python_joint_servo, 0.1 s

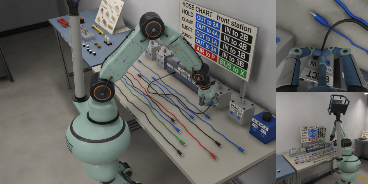R joints 22 31 108 35 19 -145, 518 -179 40, 36 1 -93, -3 100 0, 0, tips 0 -10 132, 7 3 132, -3 4 132. Torso joints 291. Base. Camera -384 -1133 1004, 36 75 -56, 88 -48 -7
arm.servo_j([0.387, 0.535, 1.881, 0.604, 0.332, -2.525])
arm.gripper.move(0.000)
arm.move_thumb(0.000, -0.010, 0.132)
arm.move_index(0.007, 0.003, 0.132)
arm.move_middle(-0.003, 0.004, 0.132)
torso.move(0.291)
base.move(0.000, 0.000, 0.000)

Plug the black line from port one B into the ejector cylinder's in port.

arm.servo_j([0.377, 0.559, 1.836, 0.563, 0.343, -2.475])
arm.gripper.move(0.024)
arm.move_thumb(0.000, 0.012, 0.112)
arm.move_index(-0.020, -0.012, 0.100)
arm.move_middle(0.023, -0.013, 0.099)
